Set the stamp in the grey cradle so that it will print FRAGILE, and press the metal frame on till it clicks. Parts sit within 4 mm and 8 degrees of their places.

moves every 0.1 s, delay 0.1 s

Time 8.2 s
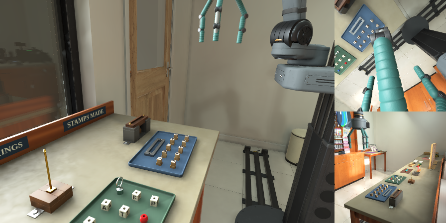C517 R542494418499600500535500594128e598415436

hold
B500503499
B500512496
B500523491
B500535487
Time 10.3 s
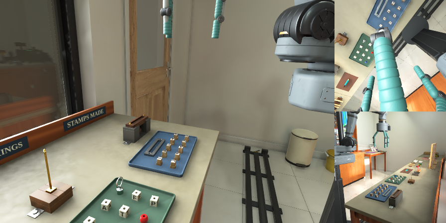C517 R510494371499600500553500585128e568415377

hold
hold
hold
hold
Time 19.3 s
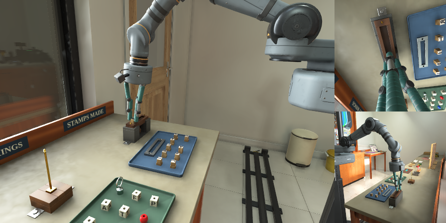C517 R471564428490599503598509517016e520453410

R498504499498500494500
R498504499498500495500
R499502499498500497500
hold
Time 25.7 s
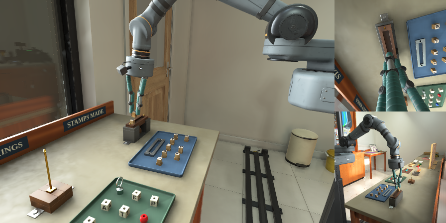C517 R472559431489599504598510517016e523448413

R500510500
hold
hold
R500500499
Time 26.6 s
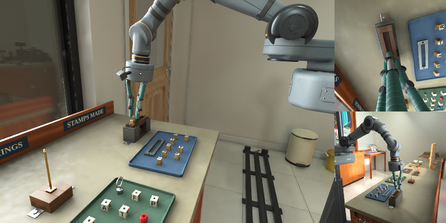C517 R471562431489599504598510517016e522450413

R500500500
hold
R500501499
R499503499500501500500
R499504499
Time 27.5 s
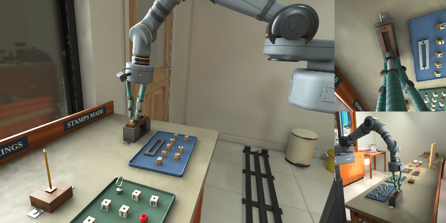C517 R471563431489599504598511516016e521451413

R500502500499500497500
R499502500498500495500
R498503500497500494500
R498503500497500494500
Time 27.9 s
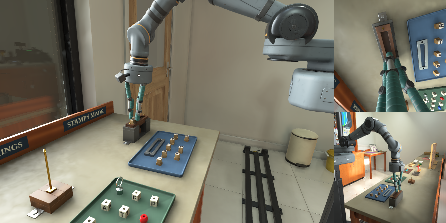C517 R472564431493600503598507516016e520453413

R498503500498500495500
R499502500499500497500
hold
hold
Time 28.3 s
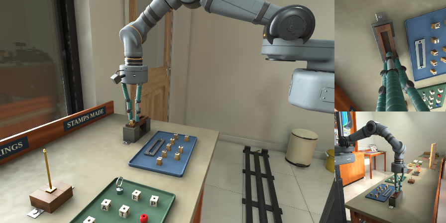C517 R471565430501600500599499516016e517459415

R499501500500500500510
hold
hold
R500500500
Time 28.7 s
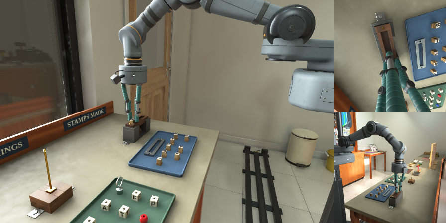C517 R471565430501600500599499516022e517459415

R501498500
R500491500
R501484498
R505485490
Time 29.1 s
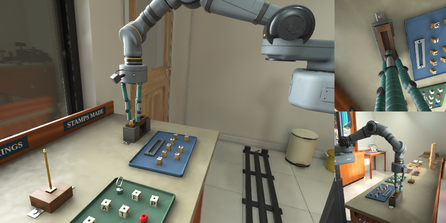C517 R471564430501600500599499516026e517458415

R510492481
R515497469
R520500459
R524503452500500500500
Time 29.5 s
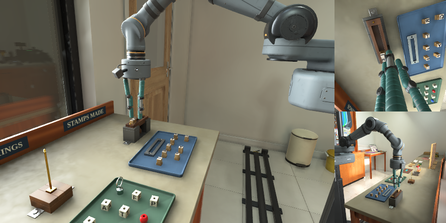C517 R475560423500600500599500516026e520451410

R527507449
R528515448
R527521449
R524524454
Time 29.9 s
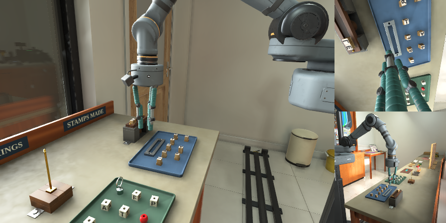C517 R487563402500600500599500516026e524444395

R521523460e498509470
R515518471
R510512481500500500500
R504506493
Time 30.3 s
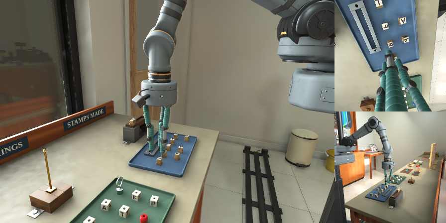C517 R497573385500600500599500516026e523446383

R502502499
hold
hold
hold
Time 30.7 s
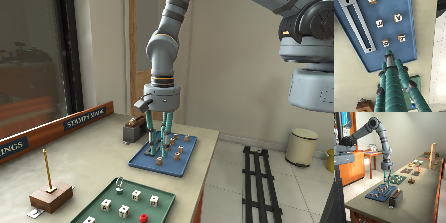C517 R498574383500600500599500516026e523447381

hold
hold
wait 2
R500505501
R500510501
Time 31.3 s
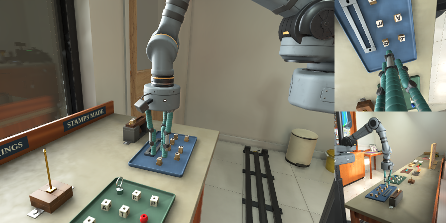C517 R498574383500600500599500516026e523447381

R500512501
R500510500500500500484
R500506500
hold
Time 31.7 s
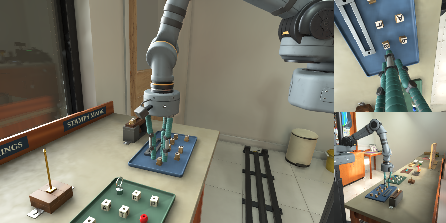C517 R498579383500600500599500516026e521451382

R500501500
hold
hold
R500500500500500500493
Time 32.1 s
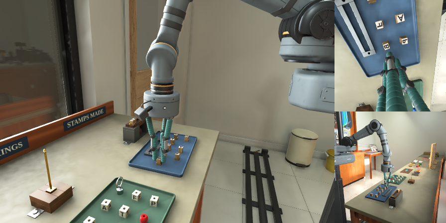C517 R498579383500600500599500516016e521451382

hold
R500500500500500500504
hold
hold
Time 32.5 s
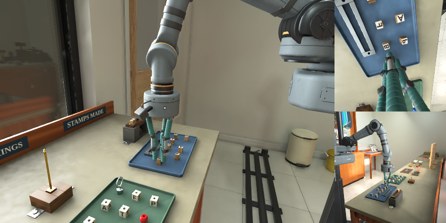C517 R498579383500600500599500516016e521451382

R499487502
R497473505
R494458514500500501500
R490451525501500501500
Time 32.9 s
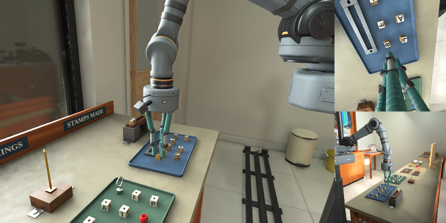C517 R497574384500600500599500516016e523447382

R484459537501500502500
R480475546501500502500
R477490551501500503500
R476497553501500503500
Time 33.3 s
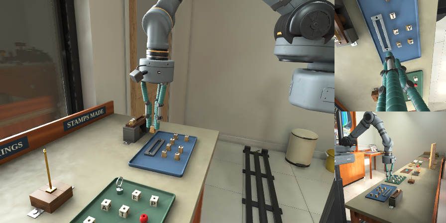C517 R491557398497600501599503516016e529437391

R476500554502500504500
R477500553502499504500
R479500548502499504500
R482501541
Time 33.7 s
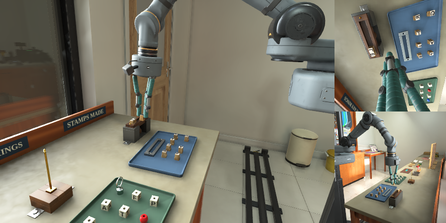C517 R479556421492600503598507517016e526442406

R487504529501500503500
R491508518
R495512508
R499515502
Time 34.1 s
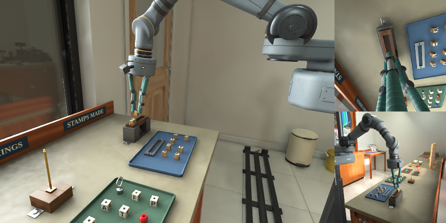C517 R473558434489599504598510517016e524448415

R500510500
hold
R500500500
hold
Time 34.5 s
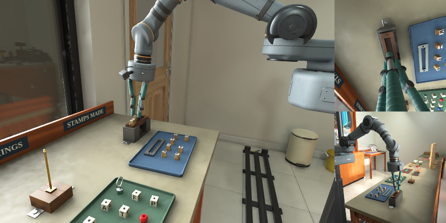C517 R473562435489599504598511517016e522450415

hold
R500502499
R501504498
R501504498
